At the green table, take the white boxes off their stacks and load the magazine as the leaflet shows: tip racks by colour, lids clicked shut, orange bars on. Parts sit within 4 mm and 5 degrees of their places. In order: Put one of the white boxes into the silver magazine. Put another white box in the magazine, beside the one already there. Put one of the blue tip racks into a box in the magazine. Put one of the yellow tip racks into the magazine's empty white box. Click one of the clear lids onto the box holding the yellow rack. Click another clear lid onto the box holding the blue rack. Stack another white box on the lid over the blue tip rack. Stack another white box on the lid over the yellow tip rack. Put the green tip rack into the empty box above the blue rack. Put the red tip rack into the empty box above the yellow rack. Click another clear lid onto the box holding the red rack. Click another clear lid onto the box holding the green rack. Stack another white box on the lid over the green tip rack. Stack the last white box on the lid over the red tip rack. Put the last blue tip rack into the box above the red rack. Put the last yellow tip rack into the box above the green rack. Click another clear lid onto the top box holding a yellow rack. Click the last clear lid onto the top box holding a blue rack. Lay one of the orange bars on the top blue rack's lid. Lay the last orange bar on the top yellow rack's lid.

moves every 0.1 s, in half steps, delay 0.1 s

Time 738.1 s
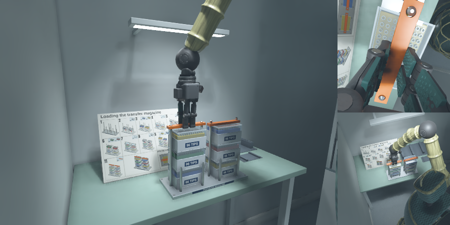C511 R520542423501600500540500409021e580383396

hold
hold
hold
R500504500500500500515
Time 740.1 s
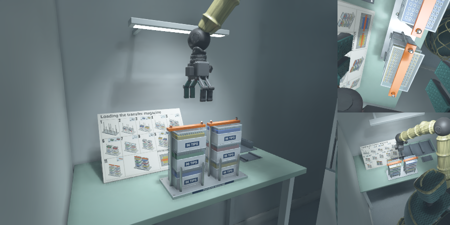C511 R532521440501600500541500409112e603375398

hold
hold
hold
hold
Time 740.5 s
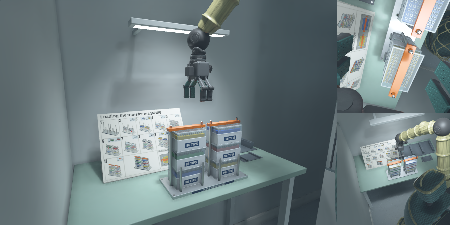C511 R532521440501600501540500409112e603375398

hold
hold
hold
hold
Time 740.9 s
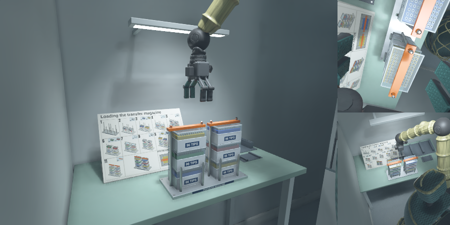C511 R532521440501600501540500409112e603375398

hold
hold
hold
hold
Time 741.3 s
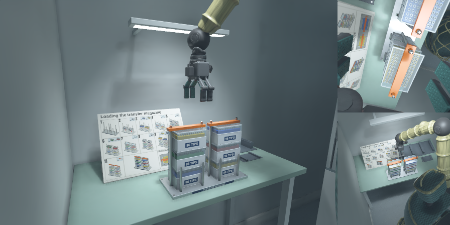C511 R532521440501600501540500409112e603375398

done
